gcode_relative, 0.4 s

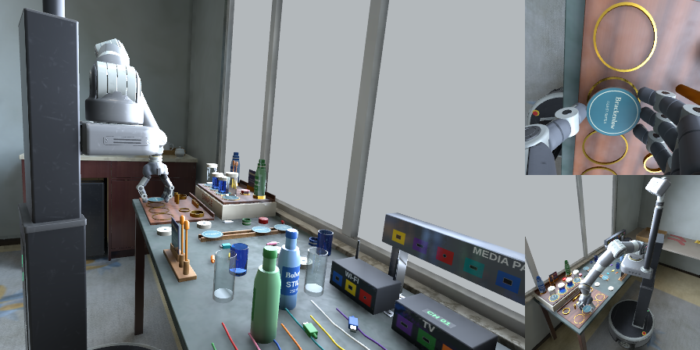R 365 446 51, 3 -1 -100, 99 -12 3, 75, tips 0 -48 176, 30 43 178, 0 50 178, -30 43 178. Base. Camera -201 -937 421, 66 73 -15, 75 -66 8

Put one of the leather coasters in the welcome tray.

G91 G1 X-0.2 Y3.6 Z-5.2 A0.0 B0.0 C-0.6 S60.1
